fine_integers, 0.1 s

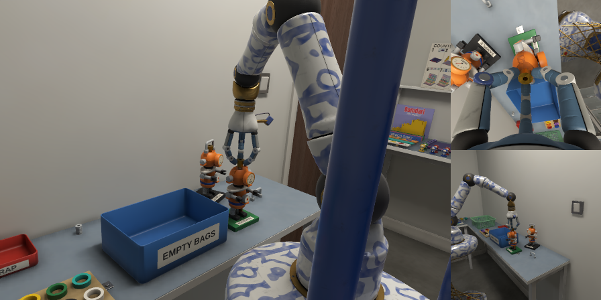R 520 -62 1003, 0 -1 -100, -87 50 0, 23, tips 0 -21 146, 17 10 146, -16 9 145. Base. Camera -282 422 1305, 85 -45 -28, -46 -89 6
52025,-6154,100345,15713,-27178,75,2340,0,-2104,14571,1697,984,14551,-1610,900,14504,0,0,0

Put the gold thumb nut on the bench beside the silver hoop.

52038,-6164,100438,15714,-27176,74,559,0,-1491,14352,918,437,14218,-926,560,14197,-8,1,0
